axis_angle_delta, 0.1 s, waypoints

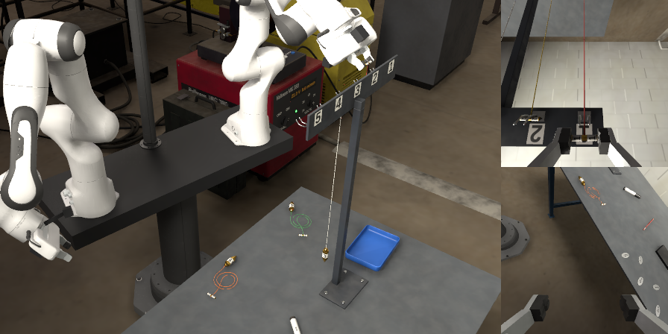R 372 -578 164, 47 54 -70, 88 -31 35, 80. L 719 192 641, 76 16 -63, -20 98 0, 29. Camera 1590 -915 1259, -63 52 -57, 63 77 1

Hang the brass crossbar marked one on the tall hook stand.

right position: 0.0 0.0 0.0
left position: 0.5 0.1 0.0; rotation: 0.09 -1.00 -0.03 0.1; gripper: 1.9
